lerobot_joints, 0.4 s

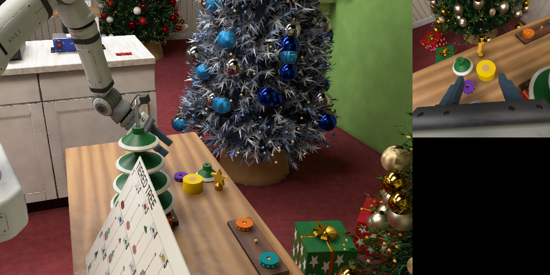R joints -31 54 109 -96 46 -22, 615 149 861, 61 -47 -64, -62 -79 0, 64. Torso joints 572. Camera 83 -911 1429, 49 77 -41, 84 -54 0
{"j1.pos": -31.2, "j2.pos": 54.1, "j3.pos": 108.9, "j4.pos": -95.9, "j5.pos": 46.1, "j6.pos": -22.1, "grip.pos": 58, "t1.pos": 572.5}

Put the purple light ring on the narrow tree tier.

{"j1.pos": -29.0, "j2.pos": 65.2, "j3.pos": 96.8, "j4.pos": -103.5, "j5.pos": 43.3, "j6.pos": -22.4, "grip.pos": 58, "t1.pos": 572.5}
